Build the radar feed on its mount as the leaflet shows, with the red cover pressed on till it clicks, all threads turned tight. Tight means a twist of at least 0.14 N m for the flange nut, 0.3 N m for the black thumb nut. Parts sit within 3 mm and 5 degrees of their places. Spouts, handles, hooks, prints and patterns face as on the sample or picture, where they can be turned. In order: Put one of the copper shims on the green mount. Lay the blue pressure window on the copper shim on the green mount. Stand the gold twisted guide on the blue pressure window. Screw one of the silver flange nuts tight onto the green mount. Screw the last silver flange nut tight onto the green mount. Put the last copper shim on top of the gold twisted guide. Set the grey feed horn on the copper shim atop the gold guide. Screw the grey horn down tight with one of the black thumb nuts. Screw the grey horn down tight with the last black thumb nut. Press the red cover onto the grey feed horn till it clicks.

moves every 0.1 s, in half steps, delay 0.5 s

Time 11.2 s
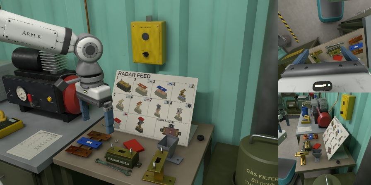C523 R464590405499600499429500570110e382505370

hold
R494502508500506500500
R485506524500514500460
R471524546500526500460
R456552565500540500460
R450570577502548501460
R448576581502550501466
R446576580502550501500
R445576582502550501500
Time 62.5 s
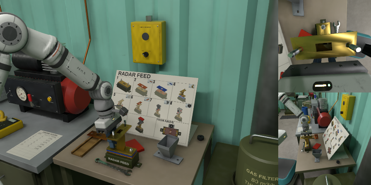C523 R467638450513599493455499411019e412518404

R515502506
R486500522
R462500525
R463498514
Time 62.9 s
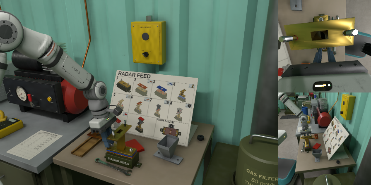C523 R464638450514599493455501411018e410517403

R482498495
R515500476
R538500475
R533504488
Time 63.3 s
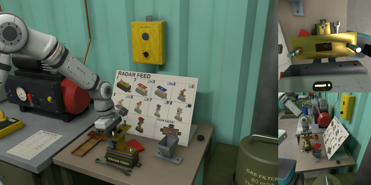C523 R467638450513599493455499411018e412518404

R514504508
R486500522
R462498525
R461498522
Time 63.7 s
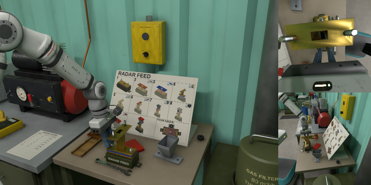C523 R464638450514599494455501411018e410516403

R471498512
R486500501
hold
hold
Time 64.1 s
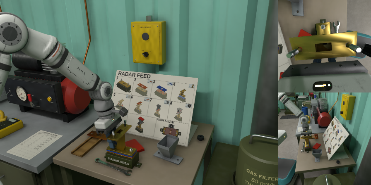C523 R467639450513599493455499411019e412518404

hold
R506500497499476497504
R512500495498454495500
R514498491499444493500
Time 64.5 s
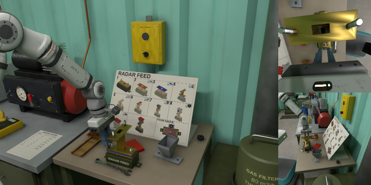C523 R461638452514599493455500411017e409517405

R514498491499444493500
R514498491499444493500
R512500495499450493479
R506500497500470496500
